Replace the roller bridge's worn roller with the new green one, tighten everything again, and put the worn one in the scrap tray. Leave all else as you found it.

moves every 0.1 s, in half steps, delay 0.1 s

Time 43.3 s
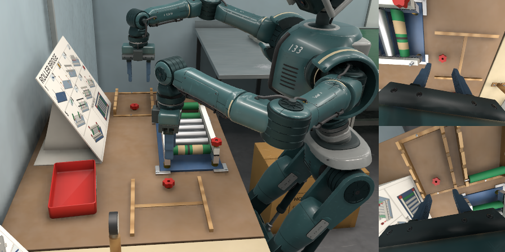C526 R461630597500600500600500496052e521570642 L492631478500600500485500401052e549586430

R562500474500584500500 L523490516500586498500
R564502475500584500500 L525494518500586498500
R562502476500584498500e515480513 L525500520500588500500
R562500476500584498500 L525502520500588500500
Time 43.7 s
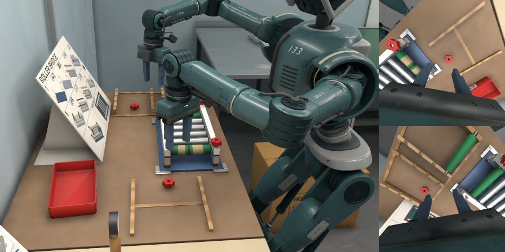C526 R475630591500600500578501437052e525568647 L497628482500600500427500432052e550585430

R564502473500586500500 L528502522500588500500
R562502476500586500500 L528502522502586500500
R560502476498584500500 L525500520502586500500
R562502474498584498500e510478499 L525500520500586500500
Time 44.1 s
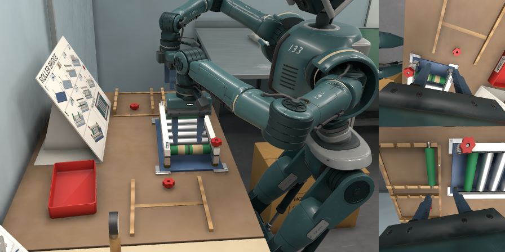C526 R489630586500600500524501403052e528564649 L502628487500600500400500492052e550586430

R564500473500586498500 L528502522500588498500
R562500474500584500500 L528502522500586498500
R560502476500582500500 L528500522500586500500e496498504
R557502478500576498500e503478488 L528500522500588500500e498496502
